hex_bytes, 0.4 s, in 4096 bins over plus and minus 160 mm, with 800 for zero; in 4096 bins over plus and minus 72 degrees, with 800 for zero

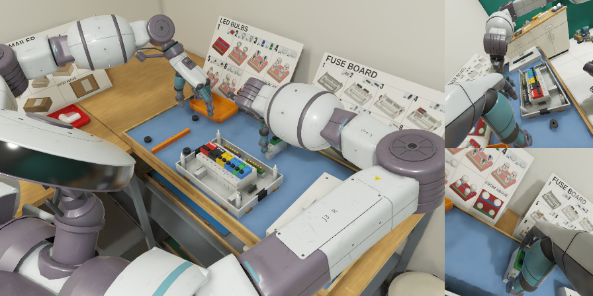R 132 755 914, 1 100 0, 77 -1 64, 59, tips 22 4 153, 21 111 155, 9 55 93. L -121 654 972, 0 100 0, -85 0 52, 60, tips 22 -2 153, 21 -112 155, 9 -54 92. Camera 824, -4 65 76, 100 6 0

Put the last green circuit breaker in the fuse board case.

801804823800800800B158088A880081173D7FE8008037E27FF8008008008008007CE800800800800800800800800800
